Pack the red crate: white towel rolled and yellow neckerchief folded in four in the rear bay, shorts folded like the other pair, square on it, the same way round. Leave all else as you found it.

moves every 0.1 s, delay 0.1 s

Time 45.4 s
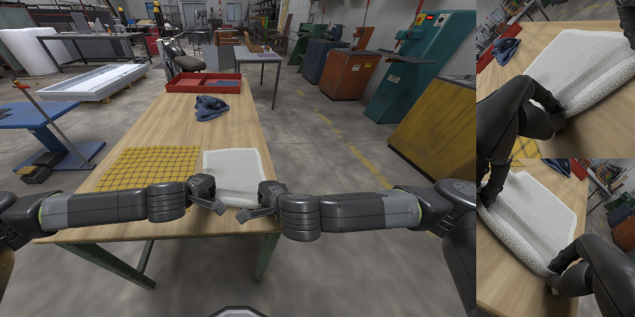C542 R521613322497599516488484598001t516538625i522553626m506556626r488547622l472550610e605568290 L477613327505599515477516404002t516463625i521446626m507446626r488453622l472451609e391570283

hold
R500501499
hold
hold
hold
hold
R501500499 L499500499
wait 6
R500498499495499500500 L499498497496499500500
R500495499492497500500 L498495495492497500500e502490504
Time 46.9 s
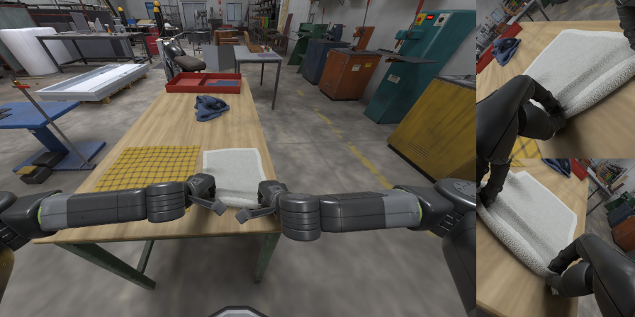C542 R521613321497599516488484598001t517538625i522553626m506556626r488547622l472550610e605568290 L477613327505599515477515404002t516463625i521446626m507446626r488453622l472451609e390570283

R500493500490497500500 L498493494490497501500
R499492500490497500500 L498491493490497501500
R499491500490497500500 L498491493490497501500
R499491500489496500500 L498491494490497500500
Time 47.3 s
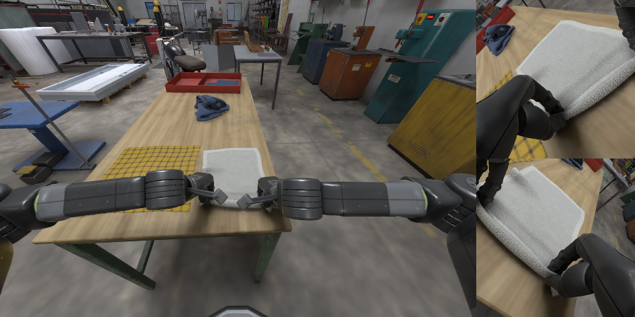C542 R520611321496600504485496599001t517538625i522553626m506555626r488547622l472550610e605565290 L477611324504600503480504402002t516463625i521446626m507446626r488453622l472451609e391566284

R500491501488498500500 L498491496489498500500
R499491502487499500500 L498490497487499500500
R498490502487500500500 L498490497486500500500
R498490502486500500500 L498490497486500500500
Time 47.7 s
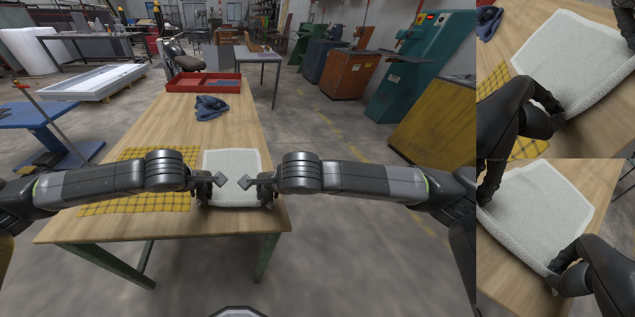C542 R520607321497599485481514597001t517538625i522553626m506555626r488547622l472549610e605562291 L476607322504599485483486402002t516463625i521446626m507446626r488453622l472451609e392563285

R498490501486500500500 L498490497486500500500
R499491501487500500500 L498491497487500500500
R500493501492500500500 L499493498491500500500
hold
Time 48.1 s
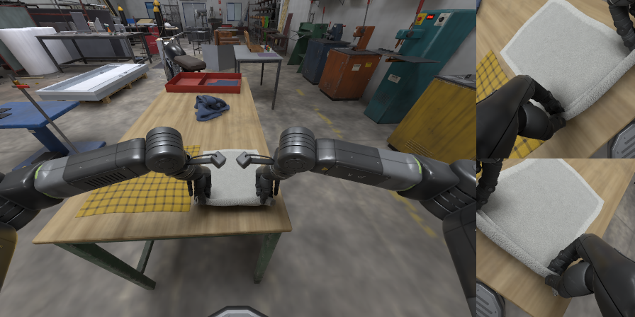C542 R519604321496594467481532593001t517538625i522553626m506555626r488547622l472549610e602559293 L475604320504594467483468407002t516463625i521446626m507446626r488453622l472451609e394561287

hold
hold
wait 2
L500500499
R501500499
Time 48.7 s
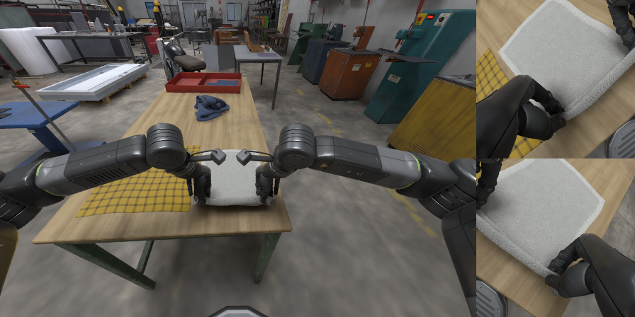C542 R519603321497594466481533593001t517538625i522553626m506555626r488547622l472549610e602559293 L475603320504594465483466407002t516463625i521446626m507446626r488453622l472451609e395561287

L500500499
hold
R500499499
hold
R499499502496500500500 L499499502497500500500
R499500508491500500500 L498500508492500500500
